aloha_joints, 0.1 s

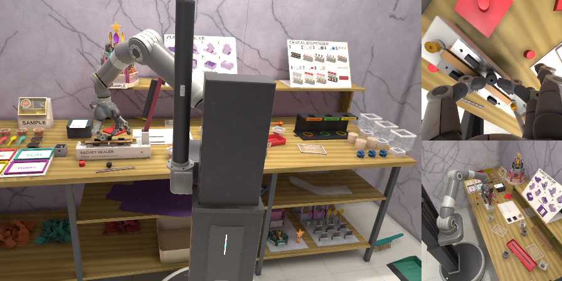R joints -68 50 -24 79 -1 64 64, 475 503 93, 7 -5 -100, 78 -63 9, 21, tips 0 -24 158, 30 98 175, 0 20 161, -30 94 176. Torso joints 733. Base. Camera -1008 150 739, 91 -8 -40, -6 -100 7
[-1.185, 0.873, -0.424, 1.380, -0.014, 1.116, 1.110, 0.14, 0.000, -0.024, 0.158, 0.030, 0.098, 0.175, 0.000, 0.020, 0.161, -0.030, 0.094, 0.176, 0.733, 0.000, 0.000, 0.000]

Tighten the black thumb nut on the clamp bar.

[-1.103, 0.825, -0.293, 1.425, -0.096, 1.026, 0.710, 0.16, 0.000, -0.025, 0.158, 0.030, 0.113, 0.167, 0.000, 0.023, 0.161, -0.030, 0.112, 0.167, 0.733, 0.000, 0.000, 0.000]
